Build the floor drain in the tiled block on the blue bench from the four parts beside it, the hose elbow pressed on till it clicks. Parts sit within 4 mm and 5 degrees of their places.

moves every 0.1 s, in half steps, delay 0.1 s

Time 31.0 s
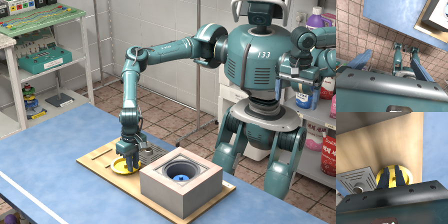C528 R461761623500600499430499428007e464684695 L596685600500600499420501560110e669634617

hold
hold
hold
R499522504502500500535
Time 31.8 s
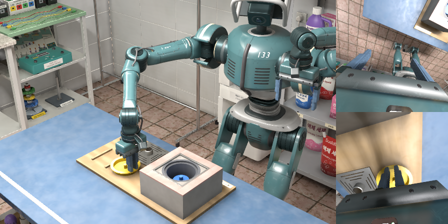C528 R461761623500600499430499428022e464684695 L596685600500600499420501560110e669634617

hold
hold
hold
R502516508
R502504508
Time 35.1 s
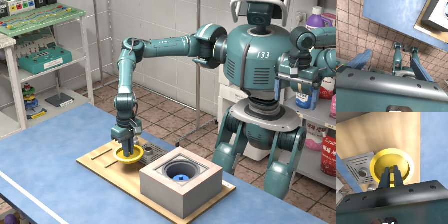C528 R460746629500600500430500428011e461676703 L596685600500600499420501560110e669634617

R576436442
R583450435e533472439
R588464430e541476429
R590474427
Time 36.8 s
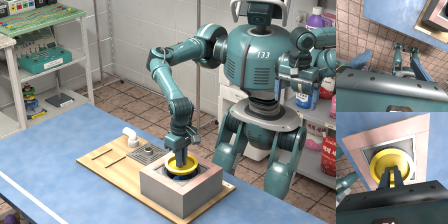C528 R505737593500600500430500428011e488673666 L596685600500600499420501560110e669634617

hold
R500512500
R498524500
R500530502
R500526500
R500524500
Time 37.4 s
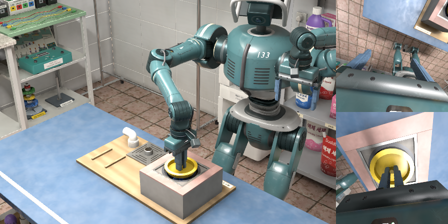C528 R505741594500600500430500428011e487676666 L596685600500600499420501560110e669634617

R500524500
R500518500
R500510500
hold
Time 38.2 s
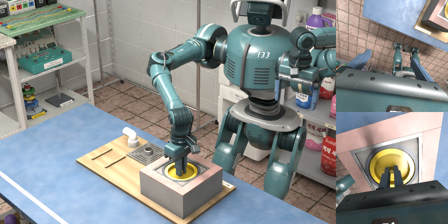C528 R505746594501600500430500428020e488678666 L596685600500600499420501560110e669634617

hold
hold
hold
R500480500
R497462505
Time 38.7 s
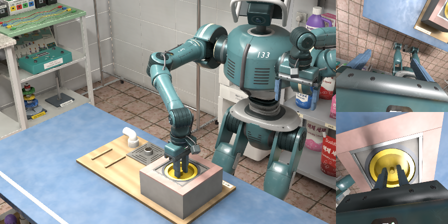C528 R505745594500600500430500428026e488677666 L596685600500600499420501560110e669634617

R484450532
R469456561500500500529
R456472586e431462575
R450492598
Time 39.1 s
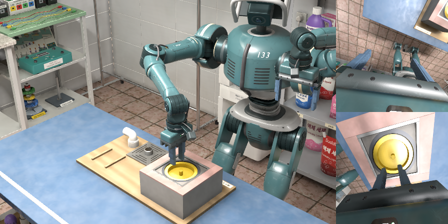C528 R500736604500600499431499428040e478670676 L596685600500600499420501560110e669634617

R447504604
R447512604
R449518604
R449524602
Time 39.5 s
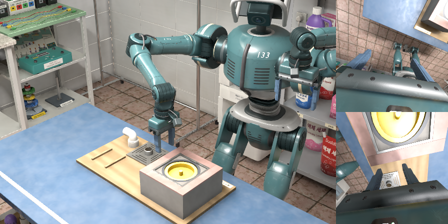C528 R489738626500600499430499428055e465669696 L596685600500600499420501560110e669634617

R450528599
R450532598502500498500
R453542593
R459550581502500500500e487516578
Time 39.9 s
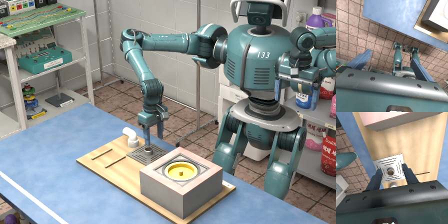C528 R478745646500600499430500428055e458673717 L596685600500600499420501560110e669634617

R474554554
R489546525
R498532509
R498516502
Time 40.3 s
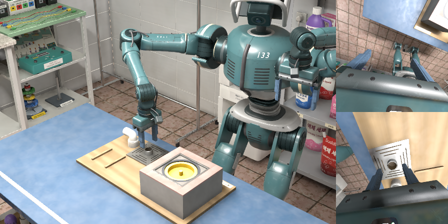C528 R475754654500600500431500428055e457676723 L596685600500600499420501560110e669634617

hold
hold
hold
R498514498
R496528499
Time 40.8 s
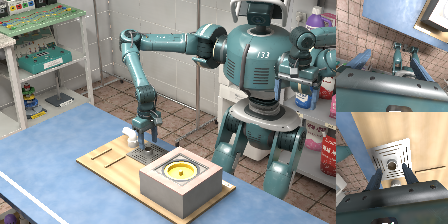C528 R474756653500600500430500428055e457676723 L596685600500600499420501560110e669634617

R498538500
R500538502500500500460
R500528500500500500460
R500514500500500500460
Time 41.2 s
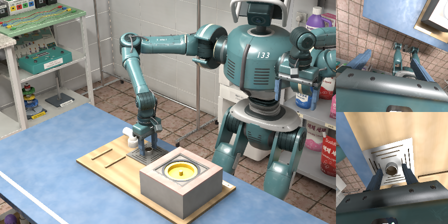C528 R474763654500600500430500428044e457680721 L596685600500600499420501560110e669634617

R500504500500500500460
R500502500500500500464
hold
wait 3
R500484500
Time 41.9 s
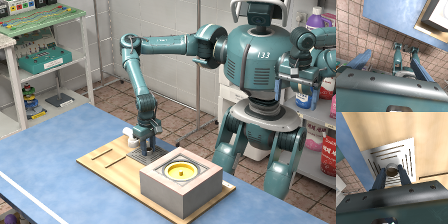C528 R474764654500600500430500428033e457680721 L596685600500600499420501560110e669634617

R502462498
R506430487498500500500
R511406475498500500500
R522402457496500501500e507458474
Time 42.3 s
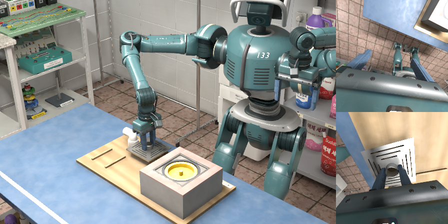C528 R475752651500600500430500428033e458676722 L596685600500600499420501560110e669634617

R531412439e511456453
R538426425496500501500e516462436
R541436417
R546450411496500501500
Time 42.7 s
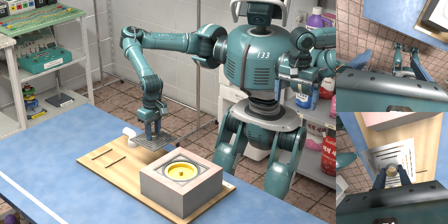C528 R482736637500600497430498428033e461668709 L596685600500600499420501560110e669634617

R549462409496500499500
R550470404496500499500
R548476403496500501500
R550482402496500501500
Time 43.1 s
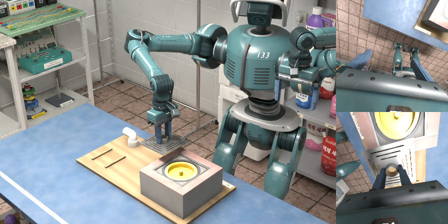C528 R493730617500600495430497428033e468666691 L596685600501600499420501560110e669634617

R552490402494500501500e557502415
R549502407e563504418
R544510414
R531524439498500500500
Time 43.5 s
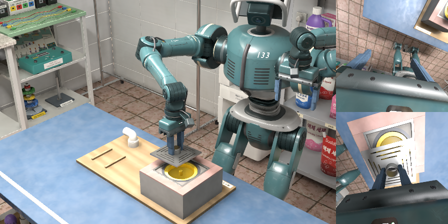C528 R503730598500600494430496428033e481667673 L596685600501600499420501560110e669634617

R516530468
R502526489
R498512498
hold
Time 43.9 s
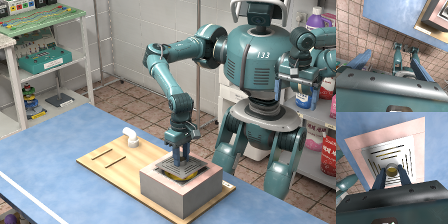C528 R505735593500600493430495428033e485671669 L596685600500600499420501560110e669634617

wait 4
R500496502
hold
hold
hold
R500502500
R500506498500502500500
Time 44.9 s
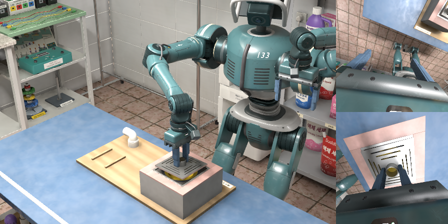C528 R505735594500600493430495428033e484671669 L596685600500600499420501560110e669634617

R500508498
R500508500
R499506506
R500506510
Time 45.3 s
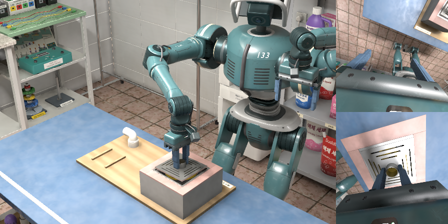C528 R505738593500600493430495429033e484672669 L596685600500600499420501560110e669634617

R500504508504500499500
R501506504508500500500
R500508500510500500500
R500508498510500500500
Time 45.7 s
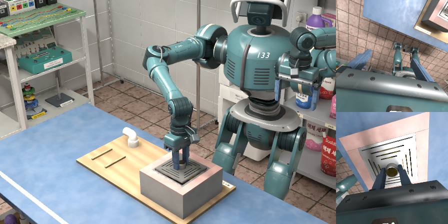C528 R505739594500600496430498429033e486673668 L596685600500600499420501560110e669634617

R500504498506500501500
hold
hold
R500502500500500502514
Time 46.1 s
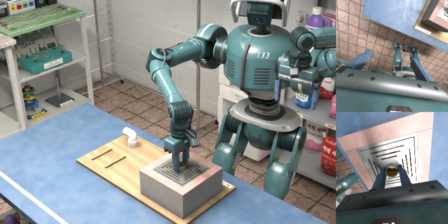C528 R505740594501600500430501429033e487674666 L596685600500600499420501560110e669634617

hold
hold
hold
hold
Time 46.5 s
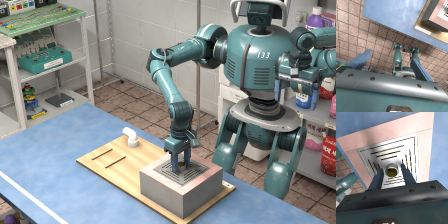C528 R505740594500600500430500429047e488674666 L596685600500600499420501560110e669634617

hold
R500484500
R497466505
R483456528
R466460556500500500511
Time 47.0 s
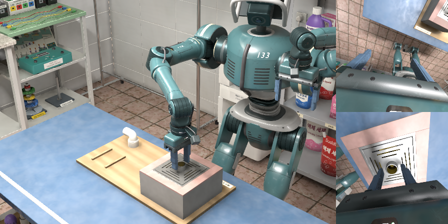C528 R504735596500600500430500429047e486671668 L596685600500600499420501560110e669634617

R452476579
R444494590500500498500
R443506595
R443510595
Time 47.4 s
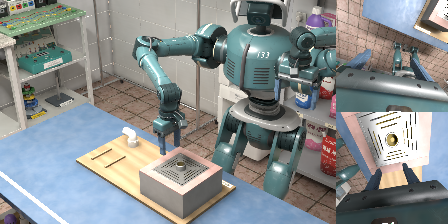C528 R493732614500600499430500429058e471668685 L596685600500600499420501560110e669634617

R443512595e451494591
R443512595
R445514594
R445516594
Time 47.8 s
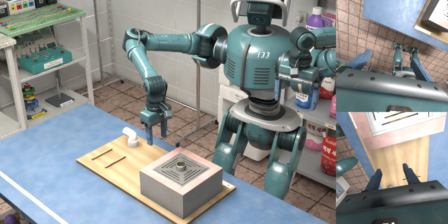C528 R481735633500600499430499429058e462668705 L596685600500600499420501560110e669634617

R445518592502498500500
R445518592
R445520592
R444520590
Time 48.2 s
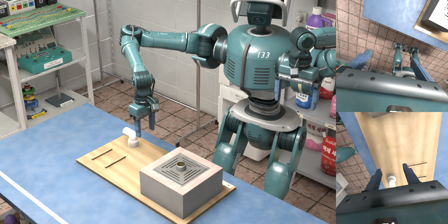C528 R469738653500600500430500428058e458671726 L596685600500600499420501560110e669634617

R446522588e504514591
R451524581
R465528558
R480530534
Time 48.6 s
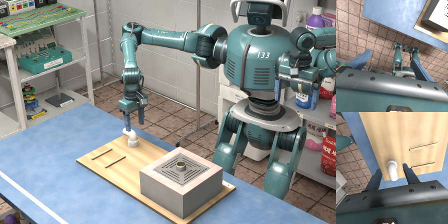C528 R460744669500600500430500428058e459675743 L596685600500600499420501560110e669634617

R493522514
R496512503500500500500
hold
hold
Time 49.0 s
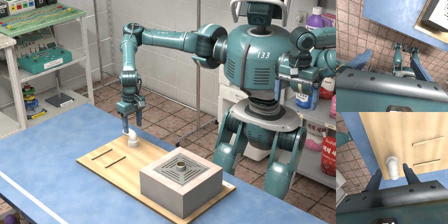C528 R458747671500600500430500428058e459676745 L596685600500600499420501560110e669634617

hold
R498518500
R496538503
R498550502
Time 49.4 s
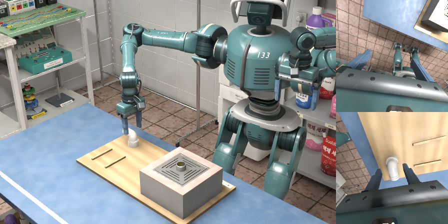C528 R458751671500600500430500428058e459677744 L596685600500600499420501560110e669634617

R500550502500500500460
R500534500500500500460
R500516500500500500460
R500504500500500500460
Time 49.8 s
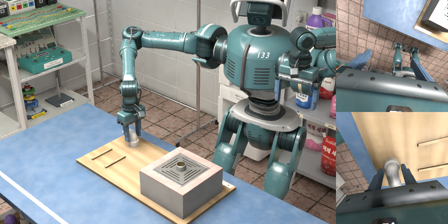C528 R458758671500600500430500428039e459679743 L596685600500600499420501560110e669634617

R500502500500500500460
hold
hold
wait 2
R500482500
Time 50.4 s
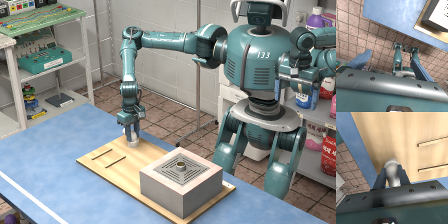C528 R458758671500600500430500428030e459679743 L596685600500600499420501560110e669634617

R503462495
R518448468
R537446438e493472444
R549448419e493468424
